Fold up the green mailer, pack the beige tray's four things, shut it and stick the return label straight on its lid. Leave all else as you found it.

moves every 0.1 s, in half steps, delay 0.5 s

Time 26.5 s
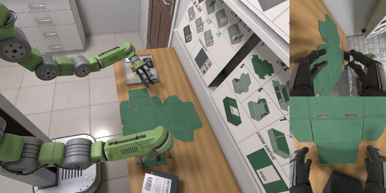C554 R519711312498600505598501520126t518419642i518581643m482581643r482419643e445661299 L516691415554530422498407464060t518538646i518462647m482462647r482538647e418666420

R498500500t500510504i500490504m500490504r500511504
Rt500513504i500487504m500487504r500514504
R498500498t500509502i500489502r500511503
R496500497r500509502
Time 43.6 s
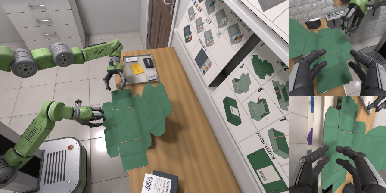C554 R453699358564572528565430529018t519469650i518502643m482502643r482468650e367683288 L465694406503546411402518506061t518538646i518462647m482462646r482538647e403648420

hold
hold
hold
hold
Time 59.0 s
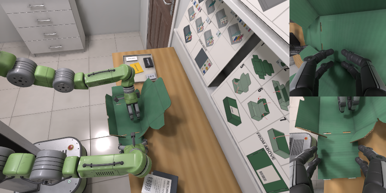C554 R494708323489584554598500519108t518439647i518562647m482559647r482441647e424657287 L494710367518582446477557579018t519516646i518482647m482482647r482517647e407663390

R497442514i500488500m500488500r500511500 L491456502497494505500t500532500i500484500m500484500r500535499
R494426519t500506500i500489500m500488500r500511500 L488430518496486511500t500533498i500482500m500482500r500537496
R487424536496500499500i500488500m500488500r500511500 L483424535494472519500t500517498i500481500m500481500r500518497e503480517
R482434558494498499500t500503500i500488500m500488500r500511500 L475440552490458529500t500506500i500481500m500481500r500506499e499486524
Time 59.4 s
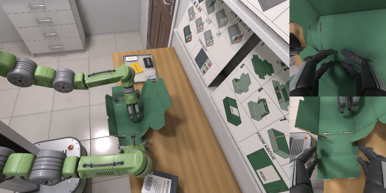C554 R494708323489584554598500519110t518437647i518563647m482563646r482438647e424657287 L494710366518582446478557579017t519515645i518482647m482482647r482516647e407663390

R481454576492498498500t500505500i500488500m500488500r500512500e500484539 L468462565489450536500t500504501i500481500m500481500r500502501e492492531
R480476588492498498500t500508499i500488500m500488500r500512500e503500525 L465476572488448538500t500509501i500481500m500481500r500507501e487490534
R477492591492498498500t500509500i500489500m500495500r500512500 L463486574488446538500t500512500i500481499m500481499r500512500
R477494593492498498500t500508500i500495500m500495500r500505500 L462488576488446538500t500517500i500482499m500482499r500516500
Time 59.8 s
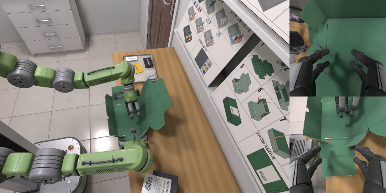C554 R494698325490584554598500519086t518450647i518551647m482550646r482448647e424652288 L493702367517582445471557577063t519547646i518468647m482468647r482548647e407661391

R477512583494498499500t500511500i500496500m500497500r500505500 L460490576490448539500t500517497i500482496m500482496r500517497
R481542563494498499500t500503499i500494499m500493499r500506499 L461488574491448537500t500517494i500482493m500482493r500517493
R488568540496498499500t500512497i500480495m500480495r500521495 L461488572491448537500t500513492i500482490m500482490r500517490
R494572521t500503500i500499500m500499500r500501500 L463490570491448537500t500517488i500481488m500481488r500519488
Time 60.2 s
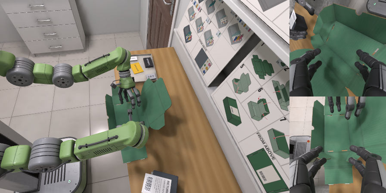C554 R491687340490587549598500520067t518455647i518537647m482536647r482462647e422649296 L487692380516582445434551556097t519558647i518445647m482445647r482558647e404660397

R496566509500500498500t500509499i500493498m500492498r500507498 L466506569491450537500t500518486i500480487m500480487r500520487
R497554504t500499501i500510502m500510502r500490502 L471528563491454533500
R496540499 L480554547493466523500t500507494m500492495
R496532497t500497501 L491576525498484512500
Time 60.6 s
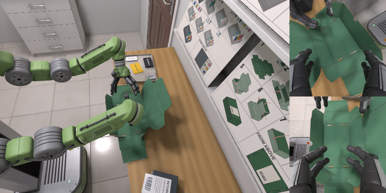C554 R487689357490589544598500522050t518465647i518531647m482532647r482468647e421650305 L481690395516582445409534525126t519576645i518425645m482425645r482575645e400657403

R498528498 L501578506
R500526498 L504562499
R496526497m500501501 L503540496
L502518498502500498500
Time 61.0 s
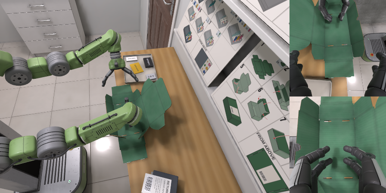C554 R486705362490590542597501523034t518473646i518522645m482522645r482478645e420655307 L473692412515582444402505481126t519599629i518400630m482401631r482599631e396653410

Rm500502502r500501502 L502504498
Rm500503502
R495526495
Rm500504502r500502502
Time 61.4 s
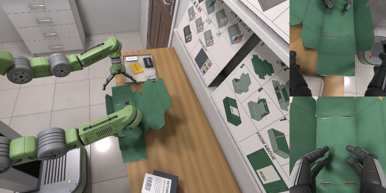C554 R486710362490590543597500522044t518470646i518529646m482528645r482469645e420657307 L472707415514582444403499474126t519601627i518398629m482398629r482601630e396658412

Rm500505502 L502500498
hold
Rm500506502r500502502 L504500499
Rr500503503 L502500498
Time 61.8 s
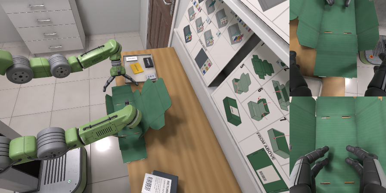C554 R486710362491590543598499522044t518470646i518529646m482528646r482469645e420656307 L472709415515582444403500474126t519601627i518398629m482398629r482601630e396659411

Rm500507502
hold
Rm500507502 L503502496
Rm500507502 L500512490500496500500
Rm500508502 L500522482500494500500
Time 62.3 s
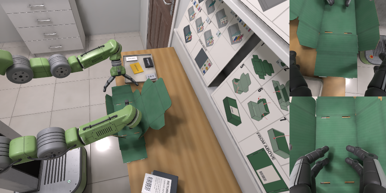C554 R486710362491590542598500522044t518470646i518529646m482528646r482469646e421656307 L472709415515582445403500474126t519601627i518398629m482398629r482601630e396659411

L501520474
L505512475
Rm500509502 L512504480500506500500
L515502485500514500500
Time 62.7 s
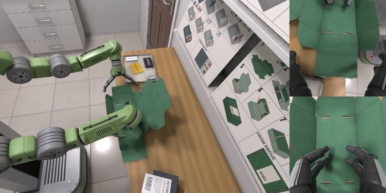C554 R486709362490590542598500522044t518470646i518529646m482528646r482470647e421656307 L472710415515582445403500474126t519601627i518398629m482398629r482601630e396659411

L512500492
hold
Rm500510501
Rr500502501 Lt499500500
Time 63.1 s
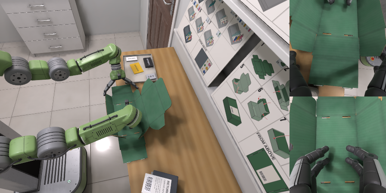C554 R486709362490590542598500522044t518470646i518529646m482528647r482470647e421656307 L472713410517582445404500472126t519601627i518398629m482398629r482601630e394662408

Lt499499501m500501501r500499501
L502498498t500493506m500508505r500492505
Rm500509502 L504496499t500488510m500513508r500487508
L504492499t500501499m500512507r500488508
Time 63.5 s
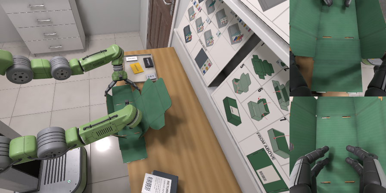C554 R486709362490590542598500522044t518470646i518529646m482529647r482470647e421656307 L474713409513582444403500477126t519601627i518397628m482398629r482601630e398660409

L502490500m500511507r500489507
L500488498m500511507r500489507
L500490498m500512508r500487508
L502492498m500511507r500488506
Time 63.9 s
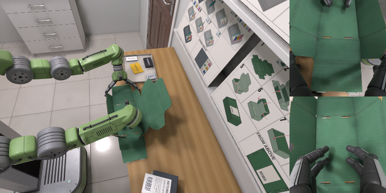C554 R486709362490590542598500522044t518470646i518529646m482530646r482470646e421656307 L474713409514582444403500477126t518598630i518397628m482402632r482597632e398661409

L502492498m500511505r500490504
L503494496t500494504i500509507m500509503r500491503
L501496494t501500500i500501501m500499500r500498501
Lt500495504i500506503m500502500r500499500
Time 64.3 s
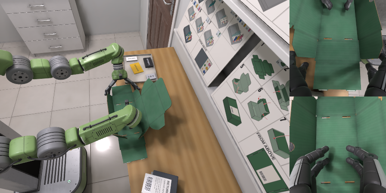C554 R486709362490590542598500522044t518470646i518529646m482530646r482470646e421656307 L474711409513582444403501477126t518600628i518397628m482414639r482585640e398660409

Lt500491507i500498498
Lt500489510i500499499m500504501
Lt500496502i500507505m500511503r500490503
L502502498t500501498i500511507
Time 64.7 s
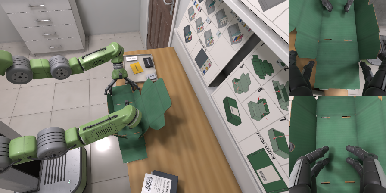C554 R486709362491590542598500522044t518470646i518529646m482530646r482470646e421656307 L475709408513582444403501477126t518600628i518399629m482427646r482572646e398659409

Lt500499500i500518510m500513502r500487502
Lt500495503i500512507
Lt500494504i500509505r500494500
Lt500493505i500505503m500506500r500491500
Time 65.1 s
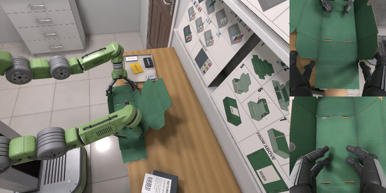C554 R486709362491590542598500522044t518470646i518529646m482530646r482470646e421656307 L474709408514582444403501477126t518592635i518400630m482429646r482570647e398659408

Lt500494504i500507503m500508500r500488500
Lt500492505i500512506m500509500
Lt500493503i500513506m500509500r500486500
Lt500493503i500512506m500509501r500486501
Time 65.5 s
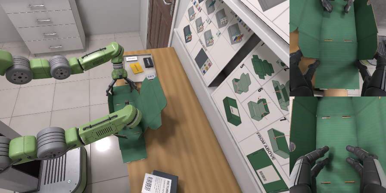C554 R486709362491590542598500522044t518470646i518529646m482530646r482470646e421656307 L475709408514582444403501477126t518589636i518411637m482442649r482559649e398659408

Rm500508502 Li500509504r500486501
R495528497 L502502502500496502500t500501499i500500501m500492500r500504500e498508500
L501506506500490502500t500513493i500484493m500464492r500534493
Rm500507502 L501512506500490500500t500519488i500475486m500446481r500549484
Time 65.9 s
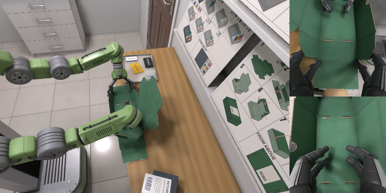C554 R486709362491590542598500522044t518470646i518529646m482531646r482470646e421656307 L474709408514582444403501477126t518582640i518417640m482448649r482557648e398659408

L503518505500494500500t500518488i500477486m500453479r500550478
Rr500501501 L502518500502496500500t500512490m500473484r500529483
L502516498500498500500t500505495i500495496
L502512492496506499500r500503498
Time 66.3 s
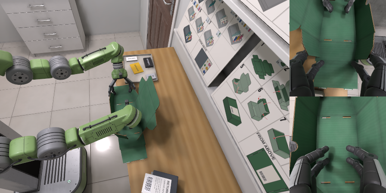C554 R486709362491590542598500522044t518470646i518529646m482531647r482470646e421657307 L475709409514582444403500475126t518580641i518423643m482451649r482549649e398659409

L505506487493514496500
L504502480487512495500
Rm500506502r500501502 L503500476478504496500
L503500474473500494500r500499500
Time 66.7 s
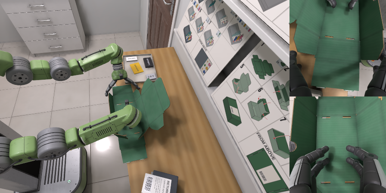C554 R486709362491590542598500522044t518470646i518529646m482531647r482470646e421657307 L475712409517582445404500471126t518600628i518398629m482399630r482601629e397662408

L505500475475502495500
L504500482484502497500
Rr500500502
hold
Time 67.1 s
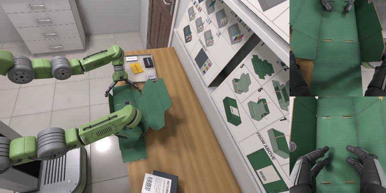C554 R486709362491590542598499521044t518470646i518529646m482531647r482470646e420657307 L475713407515577438403501477126t518600627i518398628m482398629r482603628e398661410

L501502496
L501502494498500502500
Rm500506502 L508500481486502497500
L517498469473504494500t500501499
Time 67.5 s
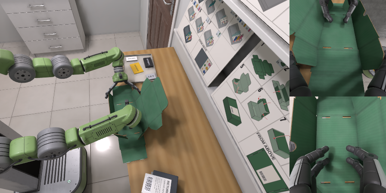C554 R486709362491590542598500522044t518470646i518529646m482531647r482470647e420657307 L476712402517566427403501477126t518600627i518398629m482398629r482602629e399661411

L518496463469502494500
Rm500505502 L512498460473500494500
L508500463480500496500t500501499
L506502469488500498500i500499499
L504502480495498497500t500502499
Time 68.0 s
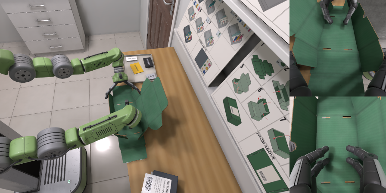C554 R486709362491590542598500522044t518470646i518529646m482531647r482470647e421657307 L477712401518562424403500478126t518601627i518398629m482398629r482602629e399660412

Rr500500501 L502504488
L504504493500500500500
L503504495
Rm500505501 Li500498499
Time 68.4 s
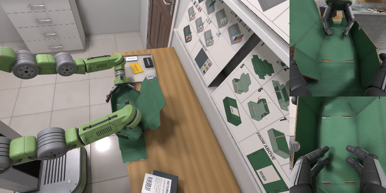C554 R486709362491590542598499522044t518470646i518529646m482530647r482470647e421657307 L479710394519545413402500479126t518600627i518398629m482398629r482602629e403658413

Li500499500m500503502r500497502
L502502490500500500500t500499500m500509505r500491505
L501500486498500500500m500513508r500487508
L500498490i500502501m500513508r500487508
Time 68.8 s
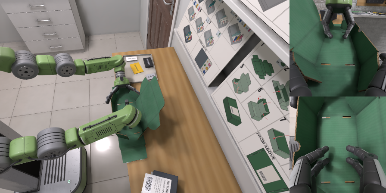C554 R486709362491590542598499522044t518470646i518529646m482530647r482470647e420657307 L479710392519542411402500479126t518602627i518398629m482398629r482602629e403658413

L501496496i500503502m500512509r500488509
L502492502m500512508r500488508
L501492506m500512508r500488508
L499494506512500500500t500496503i500505504m500506502r500494502
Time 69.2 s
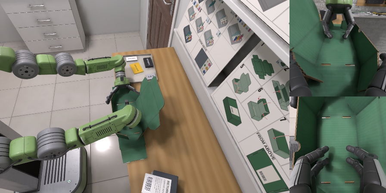C554 R486709362491590542598499521044t518470646i518529646m482530647r482470646e420657307 L479710391519542411402500479126t518602627i518395627m482399630r482600630e404658413

L499494504525500505500t500494504i500507505m500505501r500495501
L499494504531500506500t500492506i500510507m500507502r500494502
L499494506533500507500r500495502
Rr500501502 L499496506533500509500t500493506i500511506m500509504r500492504
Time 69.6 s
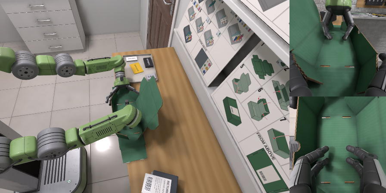C554 R486709362491590542598499522044t518470646i518529646m482530646r482470646e420657307 L479709391519541411402499479126t518600627i518397628m482416641r482584641e403659413

L502496502531502508500t500494505i500510505m500508504r500492504
L502498500520502504500t500494504i500509504m500507503r500493503
Lt500496503i500507504m500506503r500493503
Rm500504502 Lt500497502i500507503m500506502r500493502
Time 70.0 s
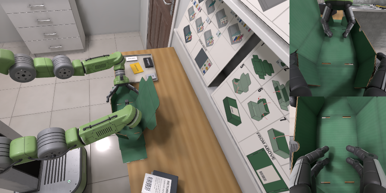C554 R486709362491590542598499522044t518470646i518529646m482530646r482470646e420657307 L479708393518554418402500478126t518595631i518403632m482423644r482577644e400660410

Lt500497502i500507504m500507503r500491503
Rr500500502 Lt500506497i500505504m500499498r500500498
Lt500496504i500505504m500498498r500502498
Lt500488508
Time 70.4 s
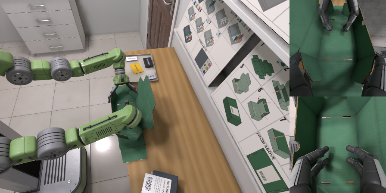C554 R486709362491590542598500522044t518470646i518529646m482531646r482470646e420657307 L479707394516570430402500478126t518588637i518411637m482429647r482572647e399660406

Lr500500499
Lt500480509i500505503r500501499
Lt500478508
hold
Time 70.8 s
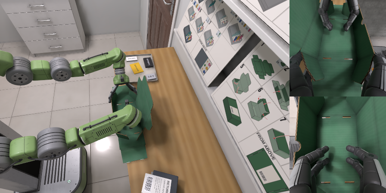C554 R486709362491590542598500522044t518470646i518529646m482530647r482470646e420657307 L478707395516571431402500478126t518585639i518414639m482431648r482570647e399660406

hold
hold
Rm500502501
Rr500498502
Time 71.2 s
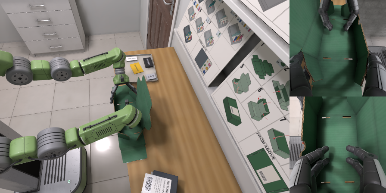C554 R486709362491590542598499522044t518470646i518529646m482530647r482470646e420657307 L478707395516570431402500478126t518575646i518415640m482429646r482572645e399660406

Rm500501501
hold
Rr500497502 Li500505504m500506501r500493502
Li500506504m500507501r500490502
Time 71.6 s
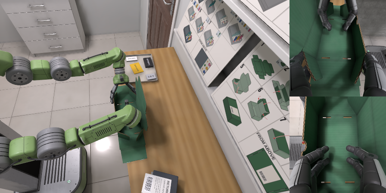C554 R486709362491590542598499522044t518470646i518529646m482532647r482471646e420657307 L478707395515570431402500479126t518569649i518416641m482429646r482573645e399660406

Rm500500501
Lm500503501r500493501
Rm500499500r500496502 Li500504502r500493500
Li500503502
Lr500493500
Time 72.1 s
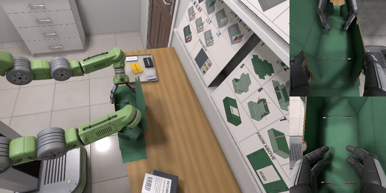C554 R486709362491590542598499522044t518470646i518529646m482532647r482471646e421657307 L478707395515570430402500479126t518568649i518416641m482429646r482572645e399659406

hold
Rm500498500r500495502
hold
hold
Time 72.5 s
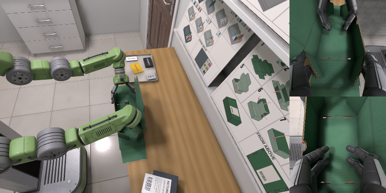C554 R486709362491590542598499522044t518470646i518529646m482532647r482471646e421657307 L478707395515570431402500479126t518568649i518418642m482431646r482562647e399660406

Lt500505498r500493501
Rm500497501r500495503 Lt500508497i500505503r500489501
Lt500510496r500487501
Rr500495503 Lt500507497i500505503r500484502
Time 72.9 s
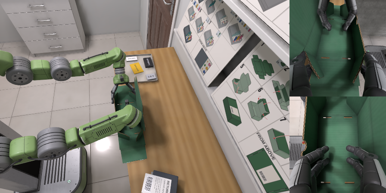C554 R486709362491590542598499522044t518470646i518529646m482532647r482471646e421657307 L478707395515570431402500479126t518567650i518417643m482431646r482560646e399659406

Lt500499500r500484501
Lt500495502i500505503r500484501
hold
Rm500497500
Rr500494502
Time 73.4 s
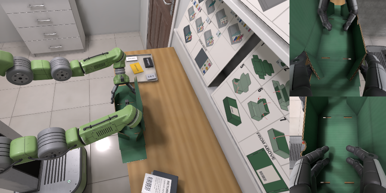C554 R487709362491590542598499522044t518470646i518529646m482531647r482470646e421657307 L479707395515571431402500479126t518575647i518418643m482431646r482559646e399660406

hold
hold
Rr500494503
R493526496502500502500t500494500i500506500m500503500r500488502 L501506494t500496502r500507500
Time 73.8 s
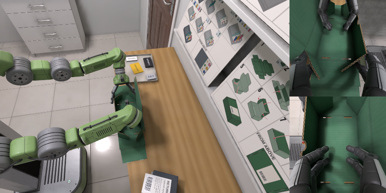C554 R487709362491590542598499522044t518470646i518529646m482531647r482470646e421657307 L479707395515571431402500478126t518573647i518418644m482432646r482553647e399660406

R495524497502504502500t500489500i500512500m500510500r500480502 L499514494t500495502r500510499
R496522497t500485500i500516500m500518500r500472501 L497520493t500494503m500502501r500511499
R495518497i500516500m500521500r500469500 L497524493m500503501r500508499
R493498496i500514499m500520499r500467499 L499520494t500495502r500501500
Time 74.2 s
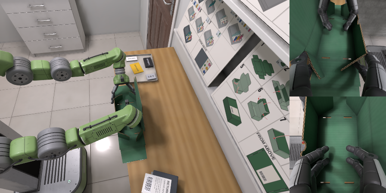C554 R487709362491590542598499522044t518470646i518529646m482530647r482470646e421657307 L479707395515571431402500478126t518572648i518418644m482432646r482552647e399660406

R493466496i500510499m500517499r500469498 Lr500493501
R499428484504500501500i500501500r500478497
R501404455506500501500i500497500r500484496 Lt500491502
R504418427508500502500r500487496 Lt501486503r500494501
